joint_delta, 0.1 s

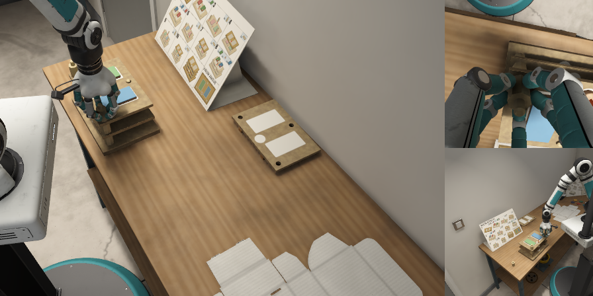R joints -59 18 136 0 27 -11, 243 313 148, -1 0 -100, 35 94 0, 25, tips 0 -20 147, 20 -6 147, 12 17 147, -12 17 147, -19 -6 147. Torso joints 802. Base. Camera 404 -531 984, 13 62 -77, 99 -16 4

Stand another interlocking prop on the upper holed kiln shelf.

R500501500500500500504t500497500i503499500m502502500r498502500l497499500 B500500500
